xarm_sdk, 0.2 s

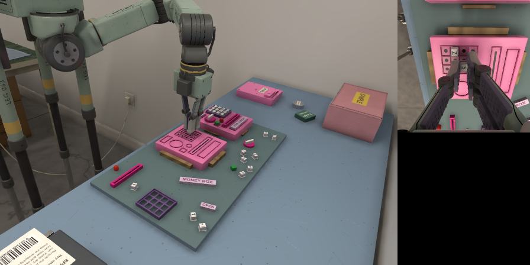R 643 78 72, 0 0 -100, 100 0 0, 9. Base. Camera 1010 -476 451, -45 73 -52, 83 55 6
arm.set_servo_cartesian([642.7, 78.2, 72.3, -180.0, -0.3, 89.8])
arm.set_gripper_position(65)
base.move(0.0, 0.0, 0.0)

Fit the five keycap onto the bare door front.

arm.set_servo_cartesian([643.0, 78.8, 67.6, -179.9, 0.0, 89.7])
arm.set_gripper_position(50)
